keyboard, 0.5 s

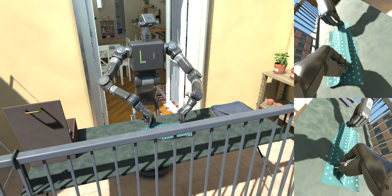R -19 814 1314, -1 100 -3, 100 0 -6, 0, tips 14 38 124, 19 50 125, 4 50 125, -12 47 122, -28 49 109. L 229 815 1335, 1 100 -3, 94 0 34, 0, tips 16 -42 125, 24 -51 126, 4 -51 125, -13 -47 122, -28 -49 109. Base. Camera 1623, -2 42 91, 100 4 0

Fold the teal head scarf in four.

R> f13 w10 L> f13 w11
